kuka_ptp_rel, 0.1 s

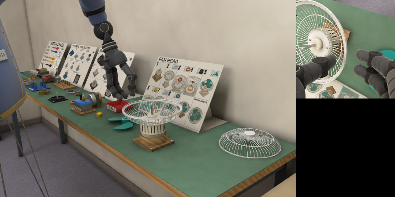R joints 131 18 -127 130 -69 4 55, 634 -129 183, 28 -26 -93, -67 64 -38, 32, tips 0 -28 177, 15 27 178, -15 26 178. Torso joints 623. Base. Camera 619 -1265 490, 8 96 -28, 99 -10 -4

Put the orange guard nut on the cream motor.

PTP_REL {A1 -0.73, A2 -1.15, A3 1.46, A4 -0.22, A5 0.33, A6 0.85, A7 1.54}
GRIP(62.5)
